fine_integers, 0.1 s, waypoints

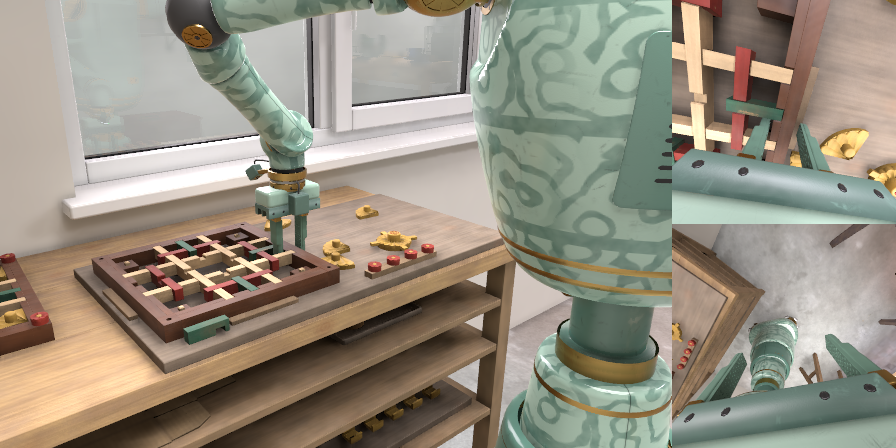R 346 -167 304, 0 0 -100, 0 -100 0, 110. L 297 461 42, 0 1 -100, 64 -77 -1, 38. Base. Camera -699 348 438, 94 2 -33, 2 -100 -1
34636,-16687,30408,31382,-14,-22,11000,29679,46121,4212,-29479,-10625,16,3777,0,0,0

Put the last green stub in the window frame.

34603,-16666,30419,31414,-8,-11,11000,29179,46109,6212,-29540,-10591,-19,3777,-10,3,6
